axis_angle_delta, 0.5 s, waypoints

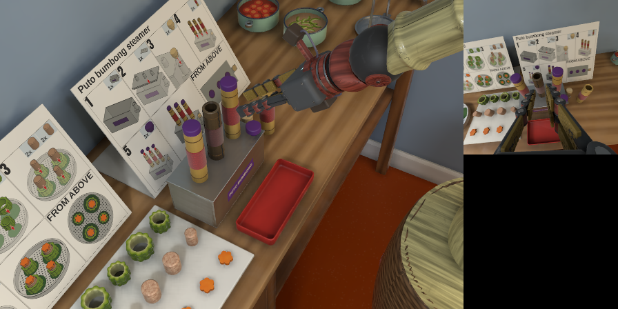R 488 69 280, 74 13 -67, 8 -99 -10, 24. Camera 52 602 964, 44 -47 -77, -78 -63 -6

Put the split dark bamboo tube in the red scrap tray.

position: 4.3 1.2 -5.6; rotation: -0.43 -0.30 0.85 11.7; gripper: 5.0
